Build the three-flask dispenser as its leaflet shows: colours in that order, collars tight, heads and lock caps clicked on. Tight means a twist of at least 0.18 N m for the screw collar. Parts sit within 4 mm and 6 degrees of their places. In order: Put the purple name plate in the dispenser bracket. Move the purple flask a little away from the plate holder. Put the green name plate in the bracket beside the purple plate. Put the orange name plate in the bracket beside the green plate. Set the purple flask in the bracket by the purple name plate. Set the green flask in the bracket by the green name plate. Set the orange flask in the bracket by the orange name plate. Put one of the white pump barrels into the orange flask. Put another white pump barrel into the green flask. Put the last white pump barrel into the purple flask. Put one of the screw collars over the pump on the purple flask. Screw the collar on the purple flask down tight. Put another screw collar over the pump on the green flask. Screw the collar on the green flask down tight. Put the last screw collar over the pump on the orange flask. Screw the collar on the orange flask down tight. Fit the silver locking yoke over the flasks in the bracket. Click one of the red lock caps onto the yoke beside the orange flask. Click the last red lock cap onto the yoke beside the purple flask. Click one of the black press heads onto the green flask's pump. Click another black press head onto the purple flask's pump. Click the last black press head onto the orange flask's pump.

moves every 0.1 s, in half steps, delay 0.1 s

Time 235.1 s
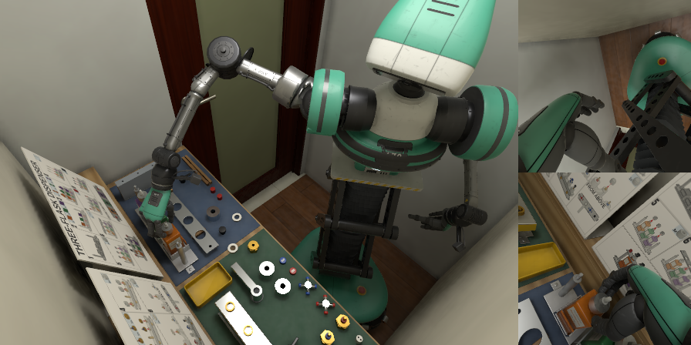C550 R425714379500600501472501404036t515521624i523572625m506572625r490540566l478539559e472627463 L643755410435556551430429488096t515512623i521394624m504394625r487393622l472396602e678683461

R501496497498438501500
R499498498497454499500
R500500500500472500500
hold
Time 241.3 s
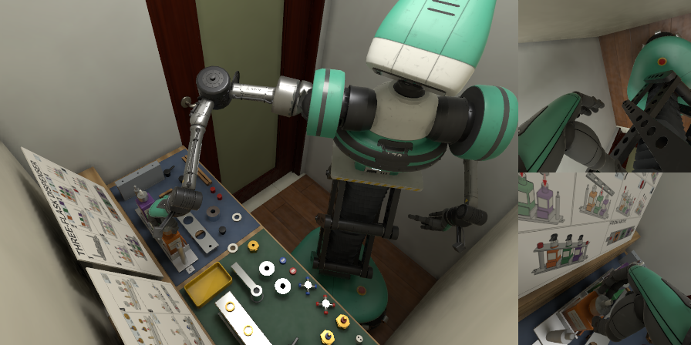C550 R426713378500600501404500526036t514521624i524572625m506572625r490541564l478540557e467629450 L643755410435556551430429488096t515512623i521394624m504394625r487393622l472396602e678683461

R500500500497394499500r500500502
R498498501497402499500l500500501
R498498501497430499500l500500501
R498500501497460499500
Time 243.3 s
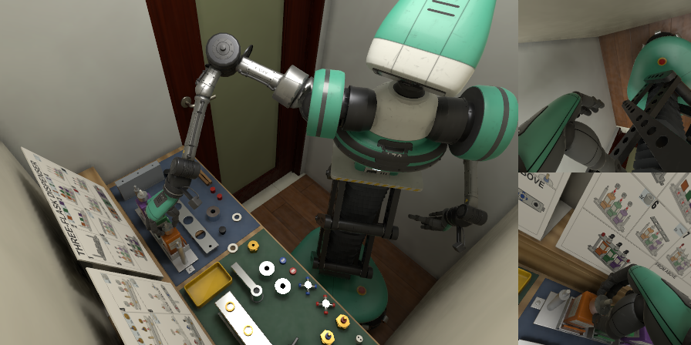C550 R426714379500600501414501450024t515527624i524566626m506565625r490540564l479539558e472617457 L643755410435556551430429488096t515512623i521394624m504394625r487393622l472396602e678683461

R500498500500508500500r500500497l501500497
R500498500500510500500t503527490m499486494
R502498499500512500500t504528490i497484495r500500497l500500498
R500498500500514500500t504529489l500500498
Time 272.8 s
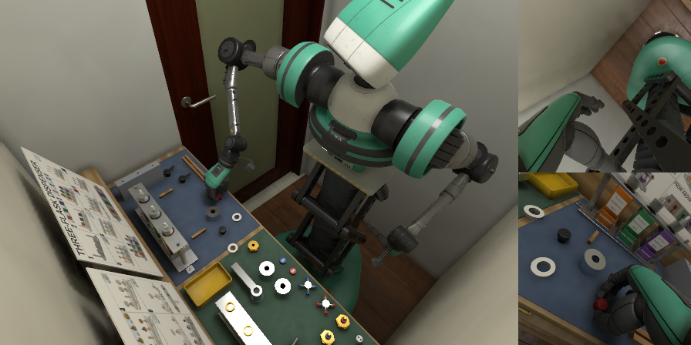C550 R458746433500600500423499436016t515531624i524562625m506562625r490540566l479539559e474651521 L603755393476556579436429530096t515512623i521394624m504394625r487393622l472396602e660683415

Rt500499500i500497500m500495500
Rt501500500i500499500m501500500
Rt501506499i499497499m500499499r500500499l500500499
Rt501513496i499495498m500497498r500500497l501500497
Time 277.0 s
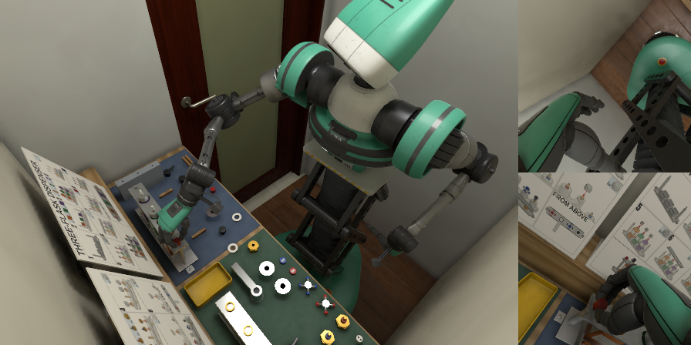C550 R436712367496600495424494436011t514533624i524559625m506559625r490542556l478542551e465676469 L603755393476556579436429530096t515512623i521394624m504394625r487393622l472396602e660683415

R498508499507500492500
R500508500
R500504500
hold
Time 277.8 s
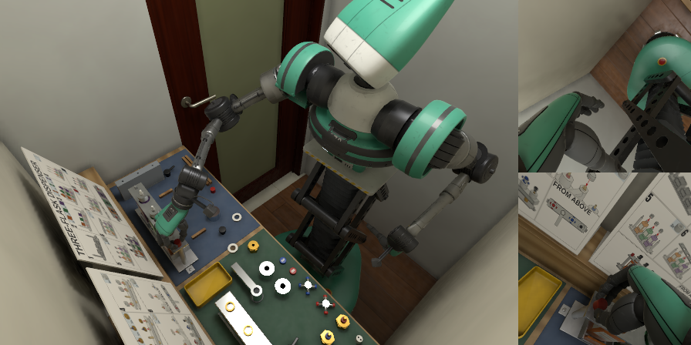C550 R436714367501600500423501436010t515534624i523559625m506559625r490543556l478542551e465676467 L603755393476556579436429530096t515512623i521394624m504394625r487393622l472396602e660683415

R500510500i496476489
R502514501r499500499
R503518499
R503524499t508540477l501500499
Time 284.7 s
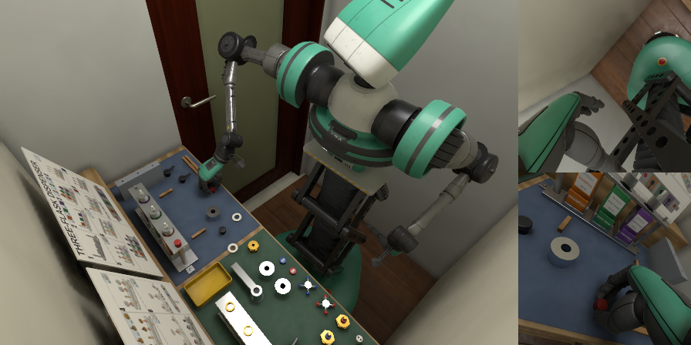C550 R451746441500600500412500452013t515533625i524561625m506561625r490540566l479539559e475647522 L603755393476556579436429530096t515512623i521394624m504394625r487393622l472396602e660683415

Rt501512497i499496499m500494498l501500497
R498496499i499495499r500500497
R491480497t501511497m499493498r500500497l500500498
R477460492499500502500m499493497l500500498
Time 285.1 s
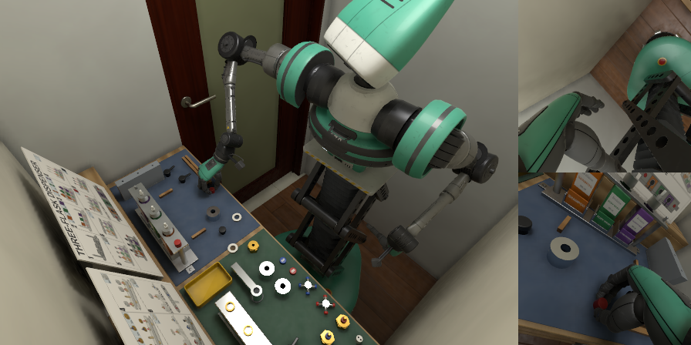C550 R450745441500600500412500452012t515534625i524561626m506561626r490540562l479540556e475646522 L603755393476556579436429530096t515512623i521394624m504394625r487393622l472396602e660683415

R457446484499500504500t501512496r500500497l500500498
R436440477498500506500i499494498m500493497l500501498
R427440473495500507500r500501497l500501498
R422442474495500507500t501513496l500501498
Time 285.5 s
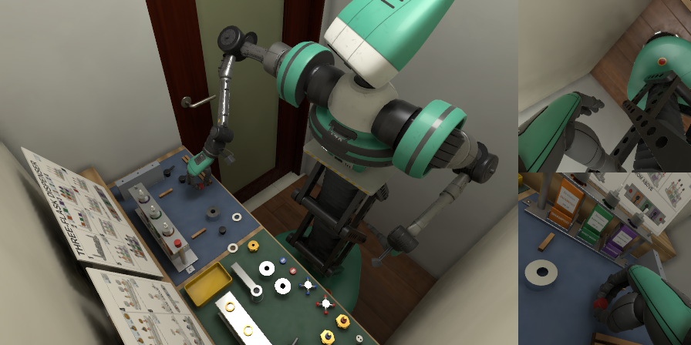C550 R438733436496600498412495452012t515534624i524561625m506561625r490540559l479540553e475642522 L603755393476556579436429530096t515512623i521394624m504394625r487393622l472396602e660683415

R420444473495500509500r500501498l500501498
R420446473495500509500r500501499
R419448472494500511500t501514496i499494498m500493497r500501499l500501499
R417448470494500511500
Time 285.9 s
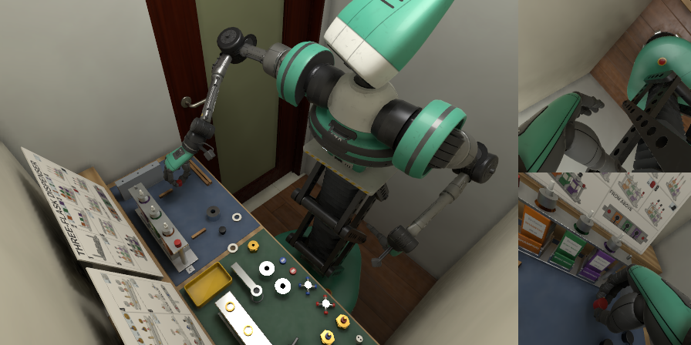C550 R420721431490599495413488452012t515534625i524561625m506561625r490541557l478542551e473645521 L603755393476556579436429530096t515512623i521394624m504394625r487393622l472396602e660683415

R417450470495500509500r499501499
R417450472497500509500t501515495i499493498m500492497r499501499
R419456472497500508500r500502499
R423464472495500507500
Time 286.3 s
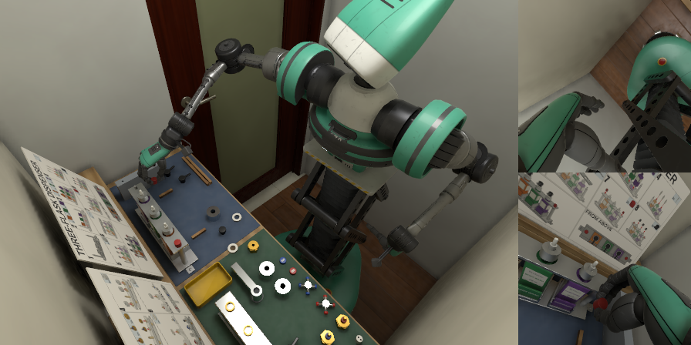C550 R402711425484598492414482452011t515534625i524560625m507561626r490542556l478542551e470653515 L603755393476556579436429530096t515512623i521394624m504394625r487393622l472396602e660683415

R436478477
R455494483499502504500e487520472
R477500492e493508485
hold
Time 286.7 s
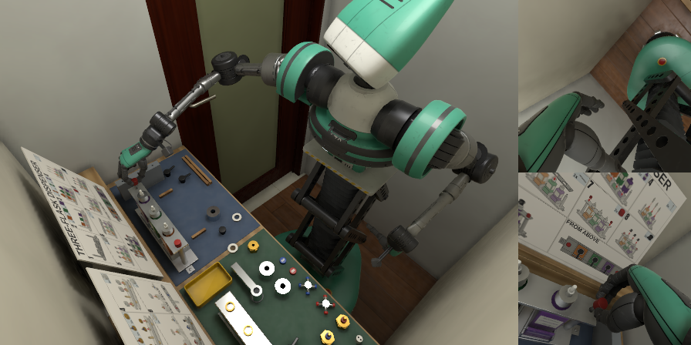C550 R392708421482598491414480453011t515534625i524561625m507561626r490543556l478542551e467659509 L602755393476556579436429530096t515512623i521394624m504394625r487393622l472396602e660684415

R499500502499500502500
hold
hold
hold
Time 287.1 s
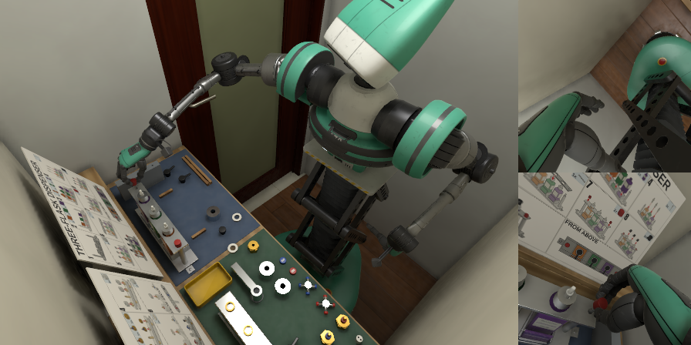C550 R392708421481598490414479453011t515534625i524560625m507561626r490543556l478542551e468659509 L603755393476556579436429530096t515512623i521394624m504394625r487393622l472396602e660683415

R502504501
R503508503
R503510503497500501500
R503510503
R503510503t502515495
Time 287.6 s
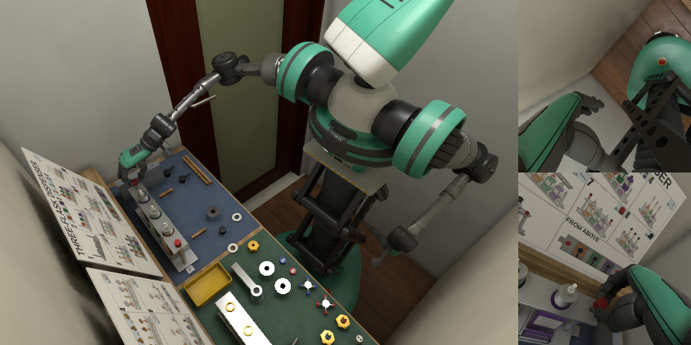C550 R392710421481598489414478453011t515534625i524560625m507561626r490543556l478542551e468659510 L603755393476556579436429530096t515512623i521394624m504394625r487393622l472396602e660683415

R502510501500498500500
R500508500
R496506499
R494502498501500498500
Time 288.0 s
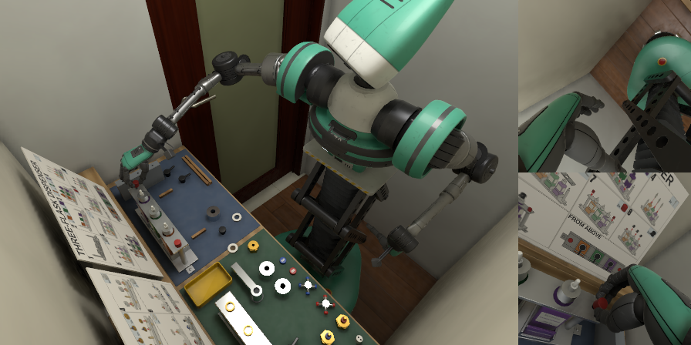C550 R392712422481598489415478453011t515535625i524561625m507561626r490543556l478542551e468659510 L603755393476556579436429530096t515512623i521394624m504394625r487393622l472396602e660683415

R491502495502500494500
R489504494506500489500
R491504495510500484500
R495500496511500481500
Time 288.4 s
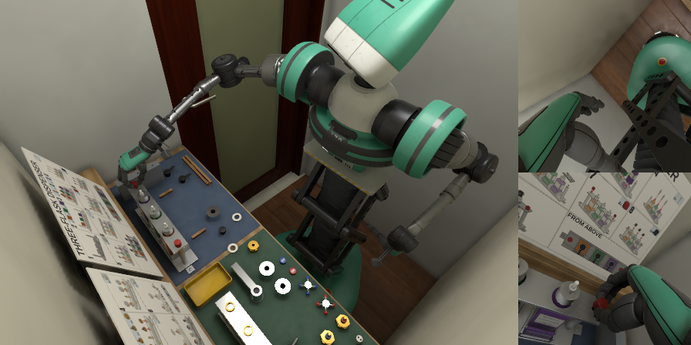C550 R391713421487599492414484452011t515534625i524560625m507560626r490543556l478542551e467661506 L603755393476556579436429530096t515512623i521394624m504394625r487393622l472396602e660683415

R497500497512500479500
R497502497511500483500
R498508499506500489500
R500508500
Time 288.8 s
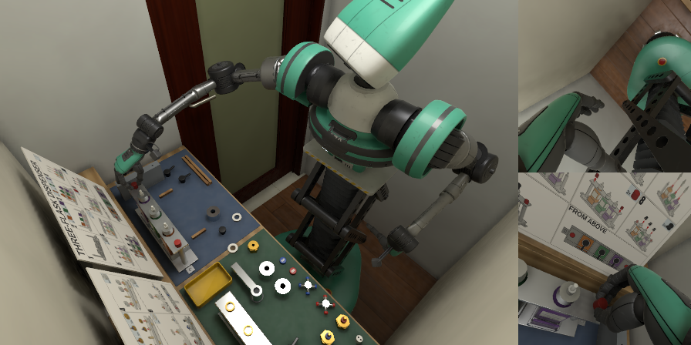C550 R391714421501600500412501452011t515534625i524560625m507560626r490543556l478542551e464663500 L602755393476556579436429530096t515512623i521394624m504394625r487393622l472396602e660683415

hold
R500502500
hold
R500500500t503515495i498493497
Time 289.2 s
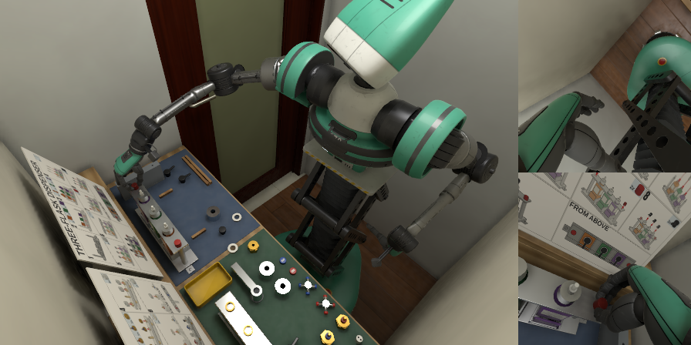C550 R391714421501600500412501452011t515534625i524560625m507560626r490543556l478542551e464663500 L603755393476556579436429530096t515512623i521394624m504394625r487393622l472396602e660683415

Rt504522492i498489496m499489495r499499501
R500500500t506535483i497482493m499482491l501499501
R500502500t507544474i496477489m498478487
R500508500
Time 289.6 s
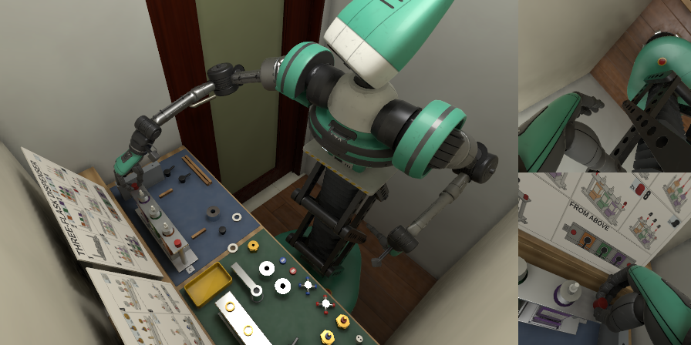C550 R391715421501600500412501452010t517535624i525560625m508560626r490542557l478541551e465663500 L603755393476556579436429530096t515512623i521394624m504394625r487393622l472396602e660683415

R503510499m496477487r500501499l500501499
R502516501
R500522500t506542475m497477487
R500526500
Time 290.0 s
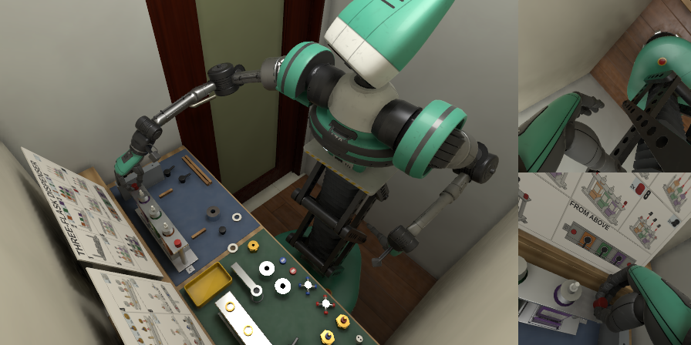C550 R391715421500600499412500452009t516536624i524559625m508560625r490543556l478542551e465664500 L603755393476556579436429530096t515512623i521394624m504394625r487393622l472396602e660683415

R500532500
R500536500
R500540500t506543474i496480491m498478488
hold
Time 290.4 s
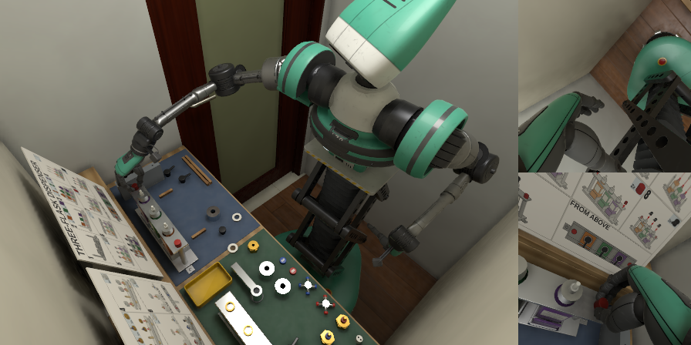C550 R391716420499600499412498452009t516535624i524558624m506560625r490543556l478542551e465664500 L603755393476556579436429530096t515512623i521394624m504394625r487393622l472396602e660683415

R499536502
R499524502
R499512502
R500502500
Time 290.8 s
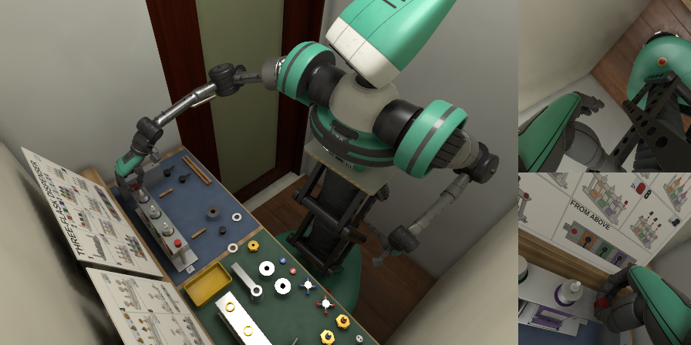C550 R391715420500600499412499452009t516535624i523559625m507560625r490543556l478542551e465664500 L603755393476556579436429530096t515512623i521394624m504394625r487393622l472396602e660683415

R500494500
R500494500
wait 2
Rt503530486i498486494m499485492
Rt501508498i499497499m500496499
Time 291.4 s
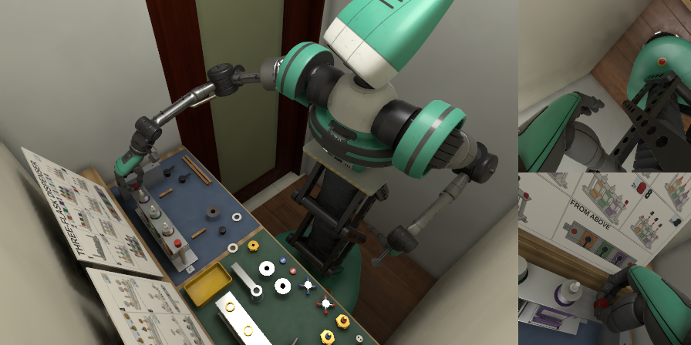C550 R391715421501600500412500452010t516535624i524560625m507560625r490543556l478542551e465664500 L602755393476556579436429530096t515512623i521394624m504394625r487393622l472396602e660683415

Rt500499500i500501500m500501500
Rt500499500i499501500m500502500
R502496501t500499499i500502500m500502500
R502492501t500501499i499500500
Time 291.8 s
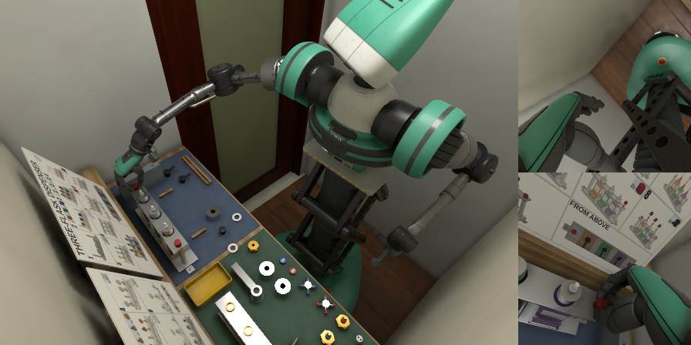C550 R391715421501600500412501452015t516532624i524562625m507563626r490543556l478542551e465664500 L603755393476556579436429530096t515512623i521394624m504394625r487393622l472396602e660683415

R501476503500502500500t500497500i500504500m500504500
R505460508500504500500t500489500i500511500m499510499r500499502l500500503
R524466534500512500500t499486500i500514499m499512499r500498506l501498505
R540484559500520500500t499491500i500508500m499507500r500499504l501497506
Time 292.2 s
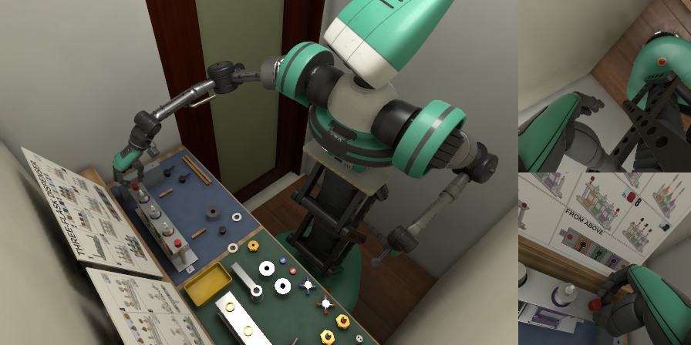C550 R393708423500600500410500456033t516524624i524572625m506571625r490542558l478542553e465660504 L602755393476556579436429530096t515512623i521394624m504394625r487393622l472396602e660683415

R552510572500528500500i500501500m500502500r500498506l500499503
R555526576500534500500r500499505l500500502
R552536572501536498500l500500502
R549540569501538498500
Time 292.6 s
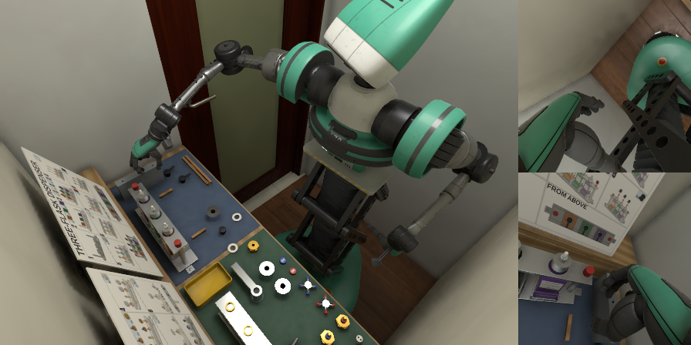C550 R404712439499600499403499478039t515520624i524573625m506574625r490540565l478540557e471648518 L603755393476556579436429530096t515512623i521394624m504394625r487393622l472396602e660683415

R547542568503538499500r500500501
R547542569503536499500l501500501
R548546571501534498500
R549546569500532500500
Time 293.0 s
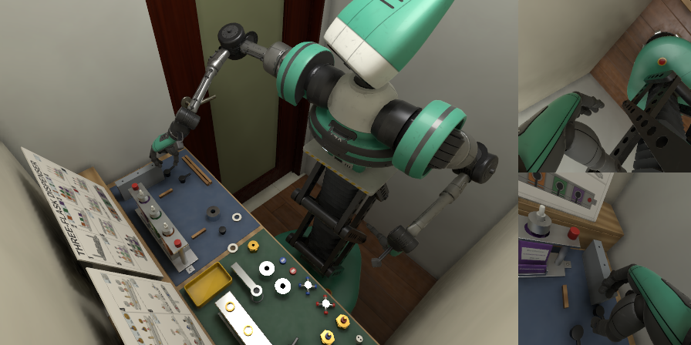C550 R416723456499600500400499507039t515520624i524573625m506574625r490540566l479540559e475637523 L603755393476556579436429530096t515512623i521394624m504394625r487393622l472396602e660683415

R539538555500524500500l500499501
R529528538501514498500
R514516520501506498500
hold
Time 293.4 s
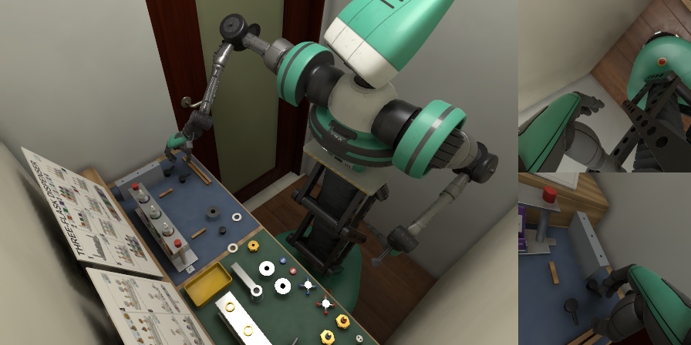C550 R421728463499600500401499516039t515520624i524573625m506574625r490540566l478539560e477633524 L603755393476556579436429530096t515512623i521394624m504394625r487393622l472396602e660683415

hold
hold
R498518482
R493538466502500501500
R493554461
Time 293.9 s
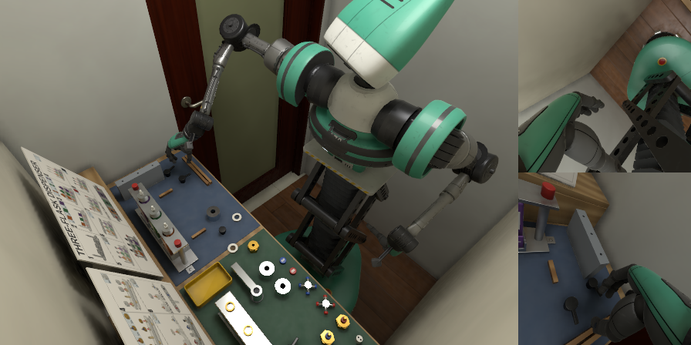C550 R421731460500600500401500516039t515520624i524573625m506574625r490540566l478539560e475639523 L603755393476556579436429530096t515512623i521394624m504394625r487393622l472396602e660683415

R493556466t500503500i500498500m500498500
R496552477t500505500i500496500m500495500
R500544489i500496500
R501526498t500504500i500496500m500495500
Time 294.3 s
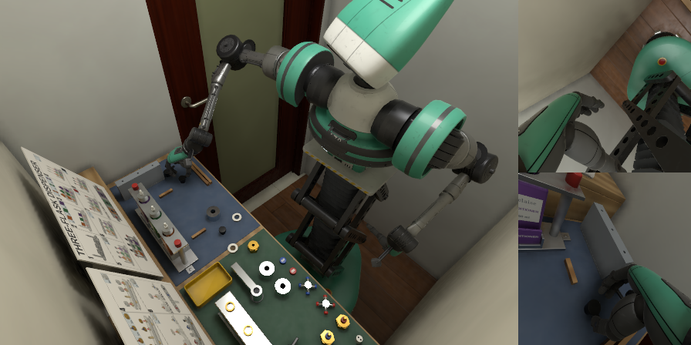C550 R419742454500600501401499516033t515523624i524571625m506570625r490540566l478539560e473652519 L602755393476556579436429530096t515512623i521394624m504394625r487393622l472396602e660683415

Rt500504500i500496500m500495500
Rt500504500i500496500m500495500
Rt500504500i500496500m500495500
Rt500501500i500496500m500495500
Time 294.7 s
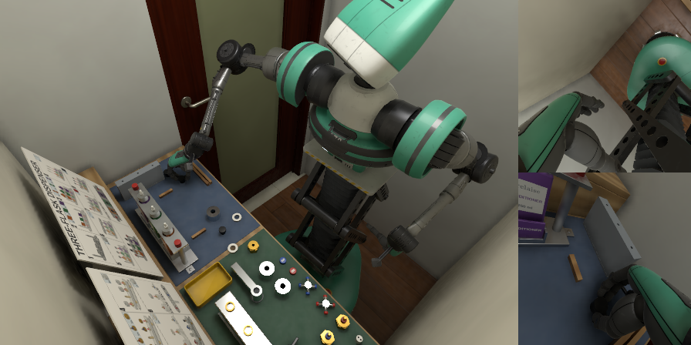C550 R419744454499600501401499516023t515527624i524566625m506565625r490540566l478539560e473653519 L603755393476556579436429530096t515512623i521394624m504394625r487393622l472396602e660683415

Ri500501500m500499500
Rt501512497i499496499m500495498r500500499l501501499
Rt502524492i499491497m499491495r500500497l501500497
R501496498t503531488i498485495m499486493
R500478489r500500497l501500497
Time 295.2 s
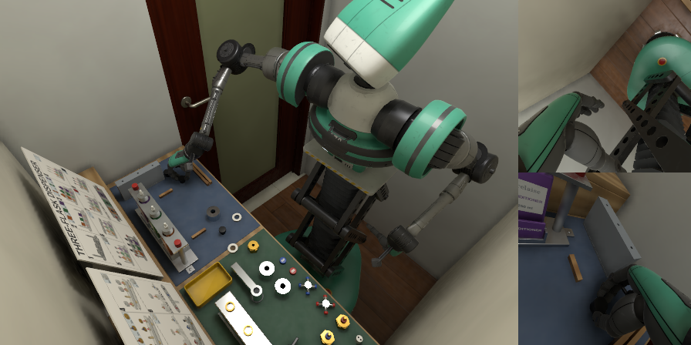C550 R419744454499600501401499516020t515530624i524565625m506563625r490540564l479539558e473653519 L603755393476556579436429530096t515512623i521394624m504394625r487393622l472396602e660683415

R498456476499500502500i498484495m500485494r500500497l501501497
R498440454500500504500
R497432433502500507500r500500497l500500498
R497430422502498507500r500501497l500500498e483532466
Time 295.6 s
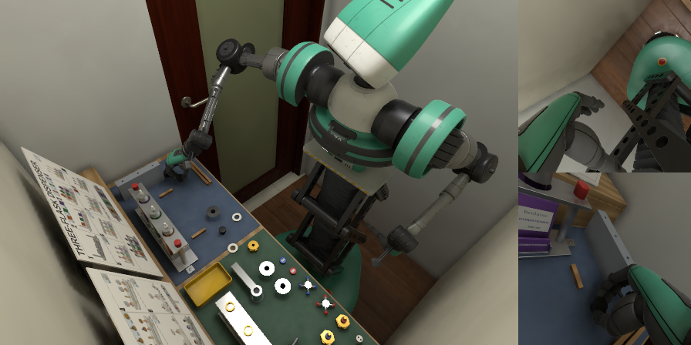C550 R419734447497600501401497516019t515530624i525564625m507563625r490540561l479540555e472655517 L603755393476556579436429530096t515512623i521394624m504394625r487393622l472396602e660683415

R495430420502498507500
R496432418501498509500
R497436416500500511500r500501498l500501498
R497438416500500511500
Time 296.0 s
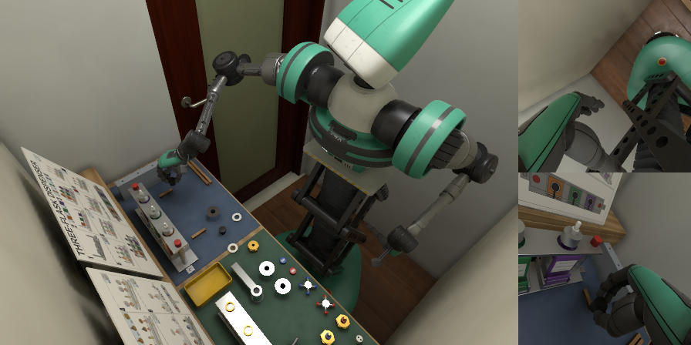C550 R418719429491600502402491515019t515530624i525564625m507563625r490541558l479540553e467663506 L602755393476556579436429530096t515512623i521394624m504394625r487393622l472396602e660683415

R498438414503498510500
R498438414503498510500r499501499l500501499
R496440413501498509500
R496444413501500509500
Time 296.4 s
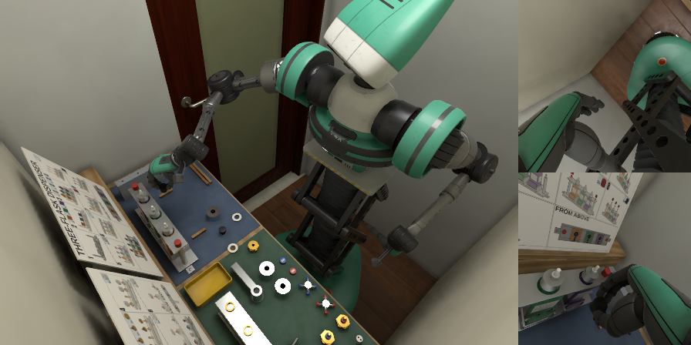C550 R417706411484599503402483514019t515530624i525564625m507563625r490542556l478541551e463670488 L603755393476556579436429530096t515512623i521394624m504394625r487393622l472396602e660683415

R496452418501500509500
R498468431e493496431
R499486451499498504500
R499494474
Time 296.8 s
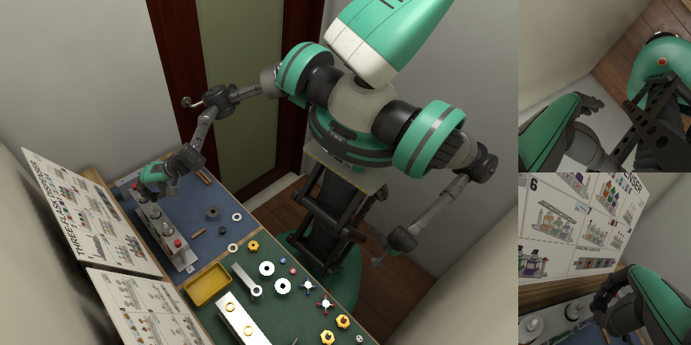C550 R415697395479598504403479514019t515530624i525564625m507563625r490542556l478542551e462670473 L603755393476556579436429530096t515512623i521394624m504394625r487393622l472396602e660683415

hold
hold
hold
hold
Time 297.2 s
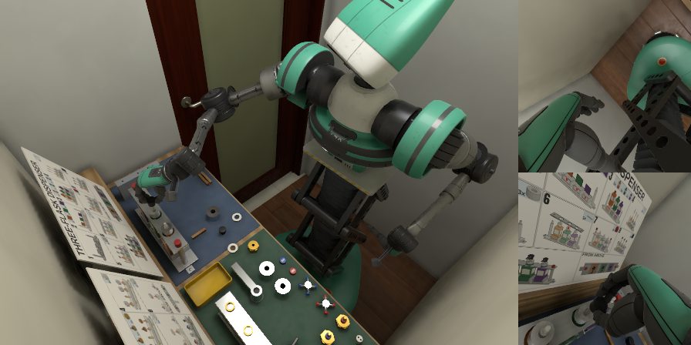C550 R415697393479598503403478513019t515530624i525564625m507563625r490542556l478542551e462670472 L603755393476556579436429530096t515512623i521394624m504394625r487393622l472396602e660683415

Rt504529489m498485493r500501499
R500506500502500501500
R502516501503502503500
R502520501
